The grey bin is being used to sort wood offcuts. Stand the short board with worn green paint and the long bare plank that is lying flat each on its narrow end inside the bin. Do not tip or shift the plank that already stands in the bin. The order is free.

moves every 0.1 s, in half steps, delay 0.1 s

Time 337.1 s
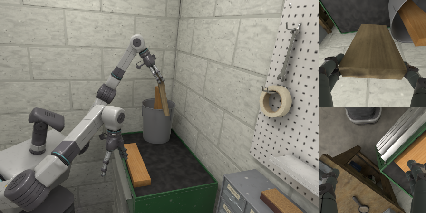C520 R460648457500600500545500589126t500425646i512574647m488574647e400631394 L503568562557582508486500599105t500562646i512440647m488440646e422600571

L415500556502478492500e431512560
L429502563503484495500e444516551
L446500574502490496500e458516540
L462500579e472516531
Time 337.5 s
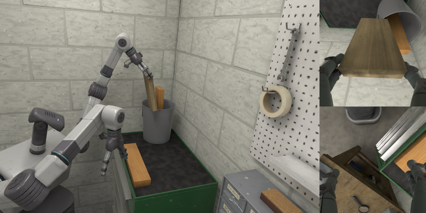C520 R459648458500600500545500589126t500425646i512574647m488574647e400631394 L485568576560578519470501595105t500562646i512440647m488440646e406602585

L470500581e481516526
L474500581e488516521
L475498575e490514515
L478498563
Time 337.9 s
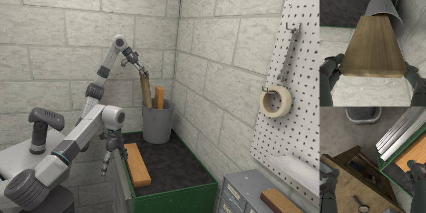C520 R460648458500600500545500589126t500425646i512574647m488574647e400631394 L479569593560578520468501595105t500562646i512440647m488440646e400606591

L483496539501498498500
L490496515
L495494502
hold
